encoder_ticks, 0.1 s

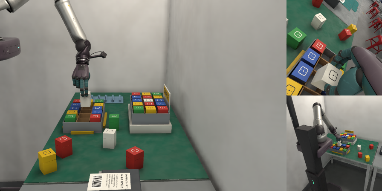R joints -37 61 -25 103 -22 34 130, 479 6 148, 0 0 -100, 2 -100 0, 40, tips 15 19 124, 24 75 125, 6 74 125, -10 42 56, -22 42 51. Torso joints 877. Base. Camera 667 -1239 520, 7 95 -29, 100 -6 3
1628,2740,1760,3217,1795,2440,3530,40,15,19,124,24,75,125,6,74,125,-10,42,56,-22,42,51,877,0,0,2048

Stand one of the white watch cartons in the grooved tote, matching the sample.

1634,2779,1767,3195,1801,2430,3535,25,16,31,122,23,68,124,6,68,124,-10,42,56,-21,41,52,877,0,0,2048
